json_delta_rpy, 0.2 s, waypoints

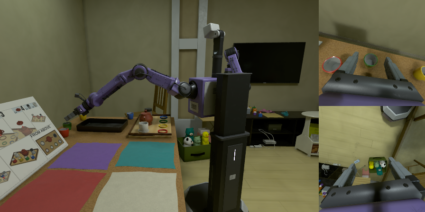R 474 -492 258, 0 0 -100, 0 100 0, 94. L 302 933 91, 27 80 -53, 95 -32 0, 76. Base. Camera -950 782 410, 91 -34 -22, -35 -94 -1

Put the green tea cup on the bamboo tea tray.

{"right": {"position": {"x": 0.1, "y": 0.1, "z": 0.0}}, "left": {"position": {"x": 6.0, "y": 17.6, "z": -25.7}, "rotation": {"roll": 0.6, "pitch": 0.0, "yaw": -0.5}, "grip": 0.79}, "base": {"forward": -0.1, "left": 0.0, "turn_left": 0.0}}
